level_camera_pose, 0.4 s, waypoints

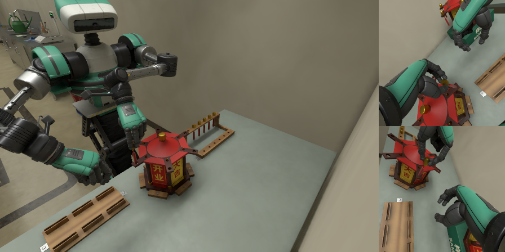R -280 452 400, 0 100 2, 97 -1 23, 28, tips 15 25 124, 24 68 125, 6 68 125, -10 40 66, -21 40 60. L -199 425 538, 0 100 0, -54 0 84, 11, tips 15 -32 124, 24 -59 126, 6 -57 125, -10 -43 56, -22 -42 51. Base. Camera 689, 0 55 83, 100 1 0
R430613350500600502597499523028t500500500i500500500m500500500r500500500l500500500 L450606384500600500446500584011t500500500i500500500m500500500r500500500l500500500 B500500500

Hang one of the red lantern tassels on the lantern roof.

L451610385499600499446500584000t501486496i498508497m499506497
